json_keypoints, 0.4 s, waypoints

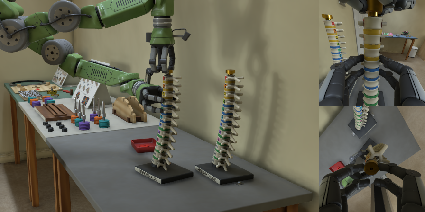R 603 -298 347, 0 0 -100, -51 -86 0, 23, tips 19 -20 131, 18 19 131, -18 12 129, -18 -12 129. L 615 -298 248, 29 -94 -17, -95 -30 0, 29, tips 18 22 146, 18 -23 146, -18 -24 146, -18 23 146. Base. Camera 213 -1713 520, 25 95 -19, 97 -26 -1
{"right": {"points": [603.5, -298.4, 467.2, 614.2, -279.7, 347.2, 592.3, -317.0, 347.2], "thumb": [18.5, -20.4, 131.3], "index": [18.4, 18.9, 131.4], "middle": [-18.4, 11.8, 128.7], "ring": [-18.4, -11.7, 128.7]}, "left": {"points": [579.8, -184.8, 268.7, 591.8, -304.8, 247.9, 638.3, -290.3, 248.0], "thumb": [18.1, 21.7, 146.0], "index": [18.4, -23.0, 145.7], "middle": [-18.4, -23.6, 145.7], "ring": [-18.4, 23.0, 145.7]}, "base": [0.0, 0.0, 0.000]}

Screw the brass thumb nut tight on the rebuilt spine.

{"right": {"points": [602.5, -302.3, 465.2, 607.4, -279.6, 345.2, 597.0, -324.9, 345.2], "thumb": [18.5, -22.6, 131.3], "index": [18.4, 20.1, 131.5], "middle": [-18.4, 10.5, 127.1], "ring": [-18.4, -11.4, 127.1]}, "left": {"points": [579.8, -183.9, 267.2, 599.1, -302.0, 247.9, 631.5, -291.8, 248.0], "thumb": [17.9, 7.7, 141.0], "index": [19.4, -2.0, 137.7], "middle": [-17.4, -1.5, 137.7], "ring": [-17.4, 1.0, 137.7]}, "base": [0.1, -0.6, 0.000]}
